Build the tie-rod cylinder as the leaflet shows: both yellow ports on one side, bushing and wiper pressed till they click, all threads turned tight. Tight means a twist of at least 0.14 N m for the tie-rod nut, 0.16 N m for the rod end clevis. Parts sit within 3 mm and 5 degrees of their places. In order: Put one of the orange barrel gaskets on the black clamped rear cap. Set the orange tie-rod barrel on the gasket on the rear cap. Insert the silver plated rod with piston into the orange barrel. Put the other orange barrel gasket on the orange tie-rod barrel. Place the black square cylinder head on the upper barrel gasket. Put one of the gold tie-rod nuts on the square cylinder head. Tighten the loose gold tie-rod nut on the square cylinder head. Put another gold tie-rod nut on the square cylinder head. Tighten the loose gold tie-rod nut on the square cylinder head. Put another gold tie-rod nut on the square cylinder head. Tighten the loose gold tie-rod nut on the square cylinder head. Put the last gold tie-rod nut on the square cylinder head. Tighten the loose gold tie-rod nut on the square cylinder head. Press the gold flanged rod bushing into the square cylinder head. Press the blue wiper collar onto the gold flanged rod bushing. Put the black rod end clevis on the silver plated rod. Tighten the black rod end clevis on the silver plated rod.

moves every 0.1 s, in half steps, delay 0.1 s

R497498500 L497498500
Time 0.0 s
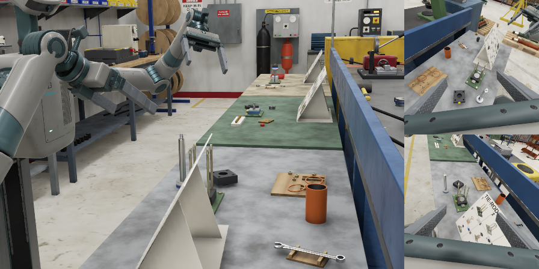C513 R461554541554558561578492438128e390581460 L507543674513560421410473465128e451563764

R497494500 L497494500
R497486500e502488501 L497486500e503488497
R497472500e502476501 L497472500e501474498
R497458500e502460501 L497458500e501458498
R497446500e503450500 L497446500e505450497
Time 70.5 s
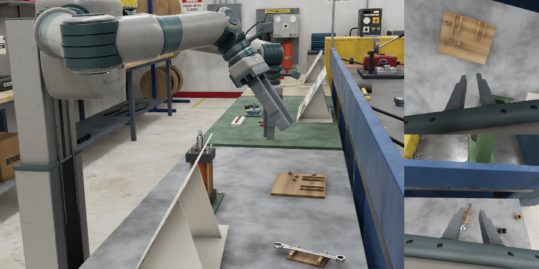C513 R550562519554582480464500407038e453511474 L558600641499600500516500401026e533527722

L583578548501480498500
L574582543501482498500
L556580533500488497500
L539574523500492497500
L522562511
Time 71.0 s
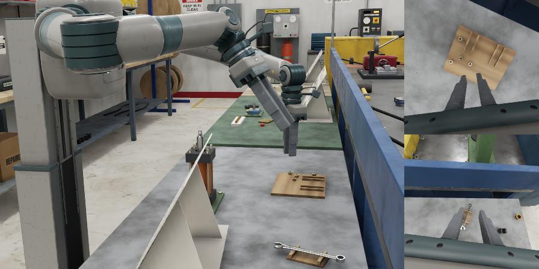C513 R550562519554582480464500407038e453511474 L576618651499600500530501405026e531535722

L507550504
L500528500
L497512500498500499500
hold
hold
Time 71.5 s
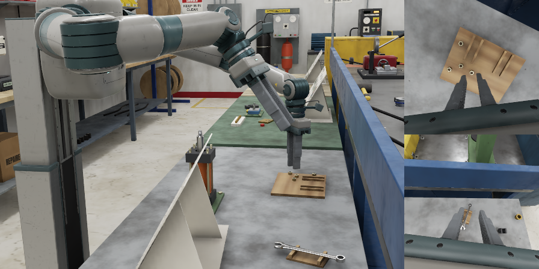C513 R550562519554582480464500407038e453511474 L579628652499600500532500405026e530540719

hold
hold
L500520500
L502540501
L500552500
L499546502
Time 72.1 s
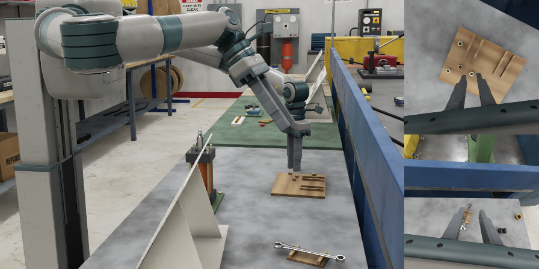C513 R550562519554582480464500407038e453511474 L579632652499600500532500405026e530542719

L499536502
L499524502
L497514500
hold
hold
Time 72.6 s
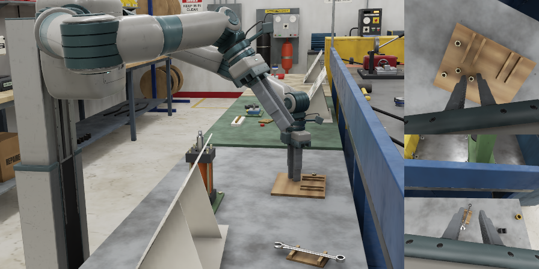C513 R550562519554582480464500407038e453511474 L579640652499600500532500405026e529546716

L499498502501500498474
hold
hold
hold
hold
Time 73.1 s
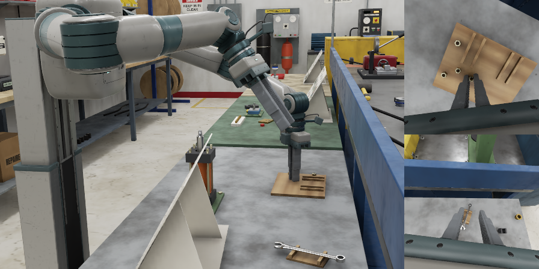C513 R550562519554582480464500407038e453511474 L579640652500600500532500405012e529546716

hold
L497470500
L493440499e511468509
L478412489500498500500e511454518
L458400475499494502500e513452516
L438398462499490502500
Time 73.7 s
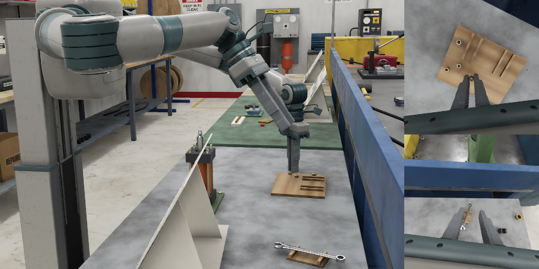C513 R550562519554582480464500407038e453511474 L577629651501600500533500405012e530541719

L427402453500488503500
L418408448500486503500
L414414444500484503500
L411416441500482503500
L409420440500482503500
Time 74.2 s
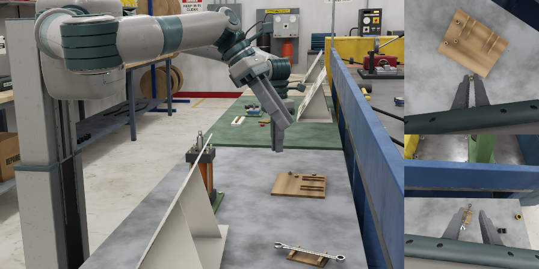C513 R550562519554582480464500407038e453511474 L561608640501600500542499409012e532533720

L408424439502484501500
L405428436500484500500
L405430436499484502500
L403432435499484502500
L402436436500484503500e516476429
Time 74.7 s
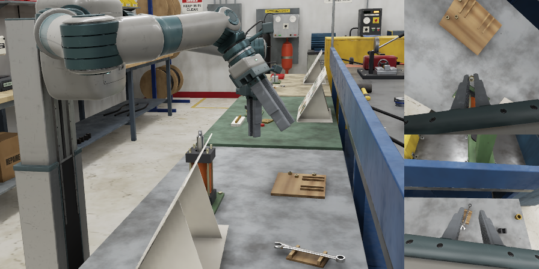C513 R550562519554582480464500407038e453511474 L540592625501600500554499416012e535527712

L400438435500484503500e515472421
L399444434500484503500
L397450432502484501500
L400460435500486500500
L406474440499488502500
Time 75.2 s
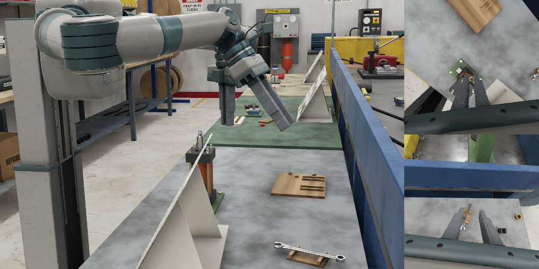C513 R550562519554582480464500407038e453511474 L518580610500600500564500423012e539522694

L423498452499492502500
L441522465
L464546480
L482560493
L494562500
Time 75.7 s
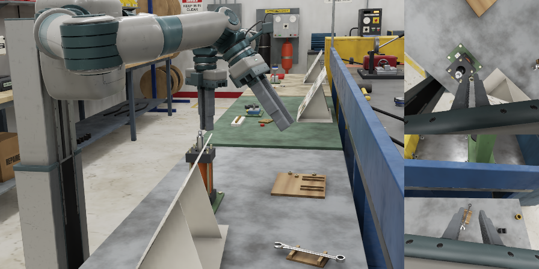C513 R550562519554582480464500407038e453511474 L504583600500600500567500426012e538524678

L499550502
L499530502
hold
L497502503
hold
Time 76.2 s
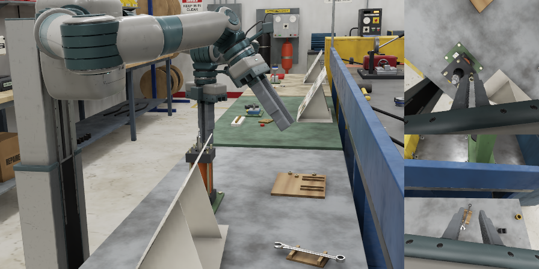C513 R550562519554582480464500407038e453511474 L504591600500600500567500426012e537530679

hold
L500506503500488500500
L500512503500478500500
L500518503500478500500
L500516503
L497516503
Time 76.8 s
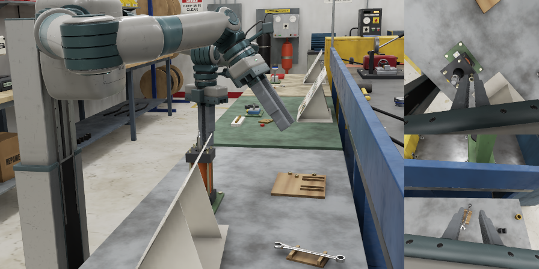C513 R550562519554582480464500407038e453511474 L505593600499600500574500433012e536532679

L497514503
L497512503
L500510503
L499506502
L497502503
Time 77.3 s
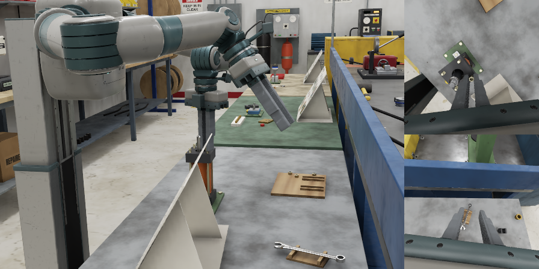C513 R550562519554582480464500407038e453511474 L505597601500600500575500434012e536535679

hold
hold
L497500503500546500500
L497500503500592500500
L497500503500624500500e508466499
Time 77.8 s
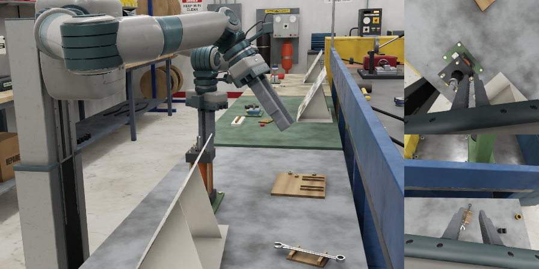C513 R550562519554582480464500407038e453511474 L505597600500600500565500424012e536534679

L497500503498632499500
L497500503498634499500
L499500502498634499500
L499500502498634499500
L499500502498634499500
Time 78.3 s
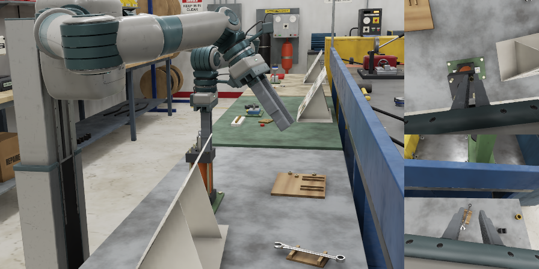C513 R550562519554582480464500407038e453511474 L505597601500600500469500405012e537527679

L499500502498636499500e504470495
L499500502498636499500
L497500500500634500500
L497500500500634500500
L497500500500634500500
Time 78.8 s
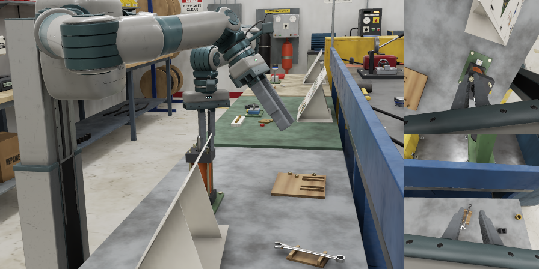C513 R550562519554582480464500407038e453511474 L505597601500600500402500479012e538521678

L497500500499636502500
L497500500499634502500e501476496
L496500499499634502500
L494500500499634502500
L494500500499636502500
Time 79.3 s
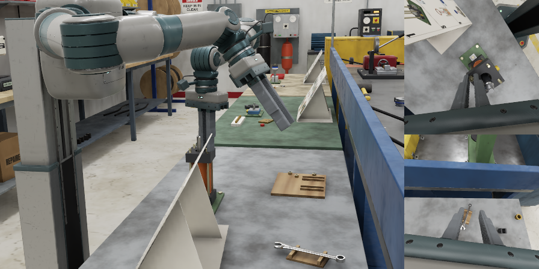C513 R550562519554582480464500407038e453511474 L505597601500600500433500574012e539515677

L494500500500636500500
L494500500500634500500
L494500500500634500500
L493500502499634502500e500480494
L495500503499634502500
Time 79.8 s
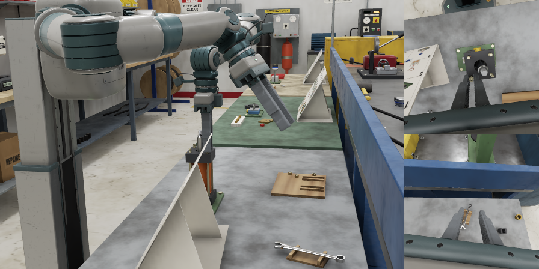C513 R550562519554582480464500407038e453511474 L505597601500600500531500595012e539511676

L495500503499636502500
L495500503500636500500
L495500503500634500500
L495498503500634500500
L496498505500626500500
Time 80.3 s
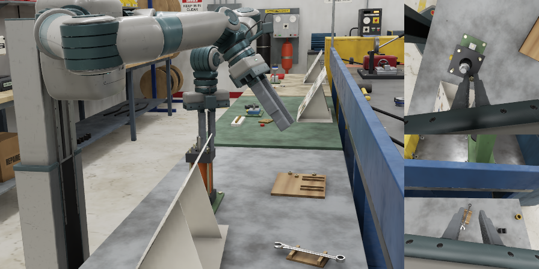C513 R550562519554582480464500407038e453511474 L505597600500600500598500521012e539507675

L496498505500588500500
L496498505500544500500
hold
hold
hold
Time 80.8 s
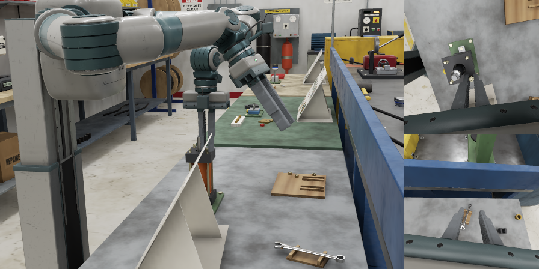C513 R550562519554582480464500407038e453511474 L505597600500600499596500472012e539506675

L497498503500500500510
L497498503500500500506
hold
hold
L499500502500492500500
L499500502500456500500e500498497
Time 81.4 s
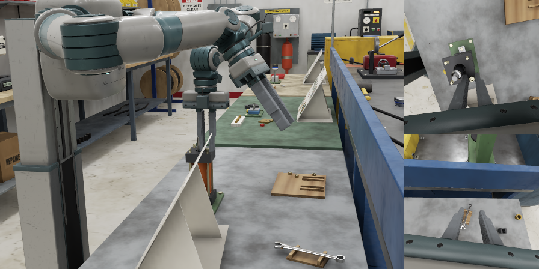C513 R550562519554582480464500407038e453511474 L505597601500600500596500472018e539506675

L497498503500414500500
L497498503500386500500
L497498503500376500500
L499498502500374500500
L499498502500372500500
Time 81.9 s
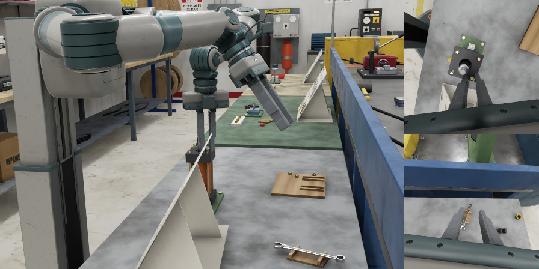C513 R550562519554582480464500407038e453511474 L504597601500600500595500532018e539507675

L497500503500372500500e502514507
L497498503500374500500
L499498504500374500500
L499498502500374500500
L499498502500372500500
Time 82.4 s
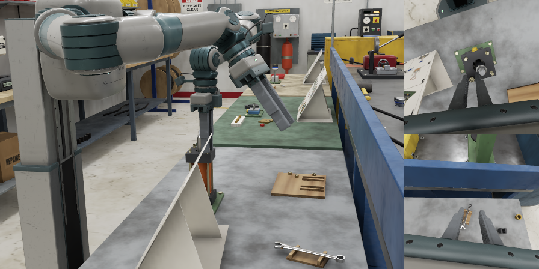C513 R550562519554582480464500407038e453511474 L505597601500600500525500597018e539511676

L499498502500372500500
L499498504500372500500
L499500502498374499500
L499498502498374499500e499518504
L497500503500374500500
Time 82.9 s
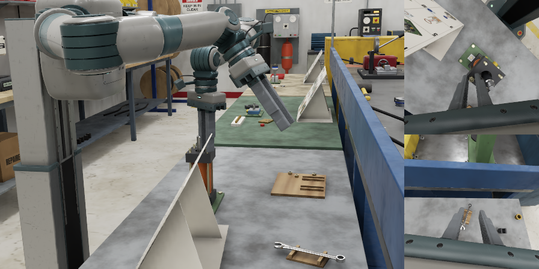C513 R550562519554582480464500407038e453511474 L505597601500600500433500574018e539516677

L497498503500372500500
L497498503500372500500
L499498502498374499500
L499498502498374499500e497522503
L499498502500374500500
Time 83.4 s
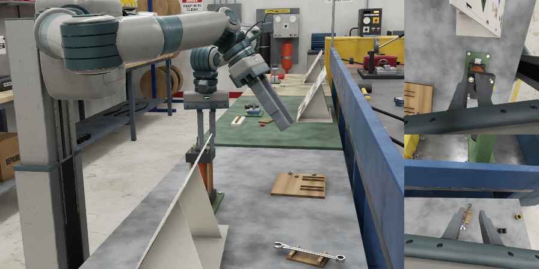C513 R550562519554582480464500407038e453511474 L505597601500600500401500485018e538521678

L497500503500372500500
L497500503500372500500
L497498503500374500500
L497498503500374500500e496524502
L499498502500380500500
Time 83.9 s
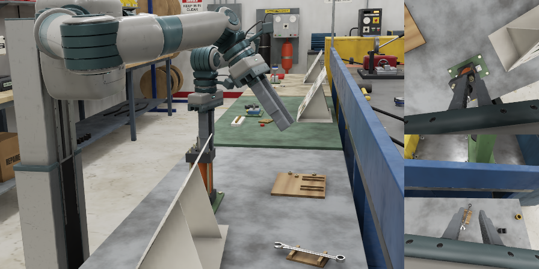C513 R550562519554582480464500407038e453511474 L504598601500600500458500409018e537526679

L499500502500416500500
hold
hold
L497498503500498500482
hold
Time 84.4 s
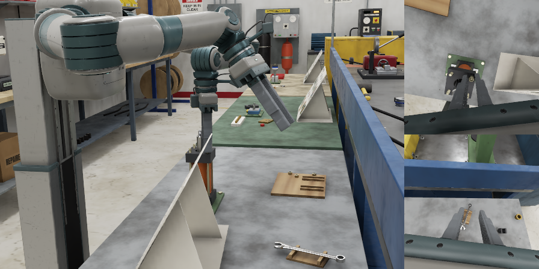C513 R550562519554582480464500407038e453511474 L505598601500600500513500401018e537530679

hold
hold
L499498502500508500500
L499498502500544500500
L499498502498586499500
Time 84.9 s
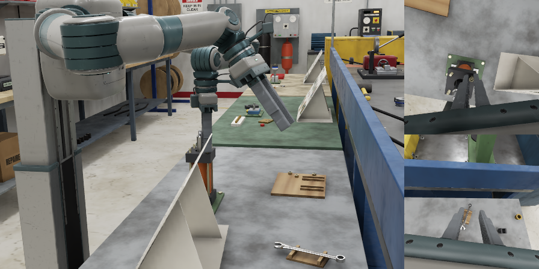C513 R550562519554582480464500407038e453511474 L505598601499600500510500401012e537529679

L499498502498616499500
L499498502498626499500e504470495
L499498502498628499500
L499498502498628499500
L497498500500628500500
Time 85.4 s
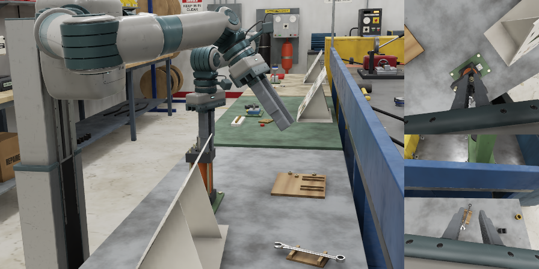C513 R550562519554582480464500407038e453511474 L505598601500600500429500430012e538524678

L497498500500630500500
L497498500500630500500
L497498500499630502500e503472497
L497498500499628502500
L496498502499628502500
